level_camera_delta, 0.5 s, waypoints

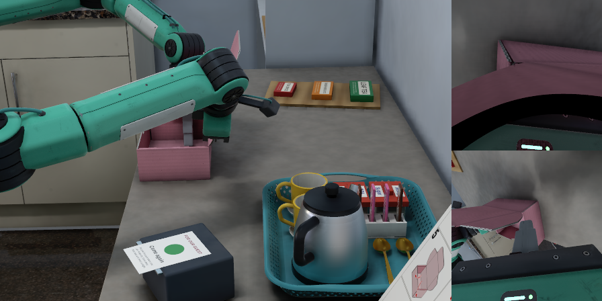R -36 524 1267, -8 75 66, -6 65 -75, 0. L -105 645 1515, 1 94 -34, 1 -34 -94, 0. Base. Camera 1460, -1 41 91, 100 3 0

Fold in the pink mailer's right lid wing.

R491500537505502496500 L501514501501500500500 B500500500
